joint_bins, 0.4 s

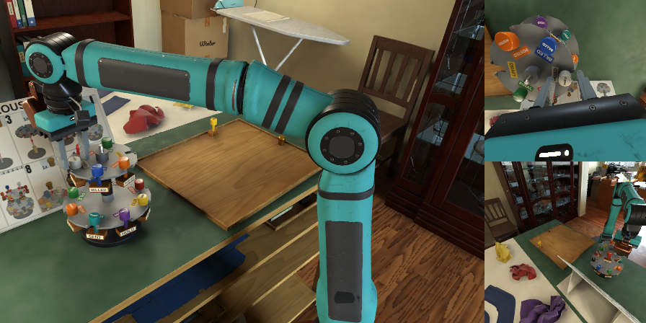R joints -35 6 84 0 90 19, 597 379 1045, 0 0 -100, -27 96 0, 42. Camera -179 600 1523, 62 -58 -53, -65 -76 7

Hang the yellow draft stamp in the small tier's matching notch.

137 128 112 128 145 103 97
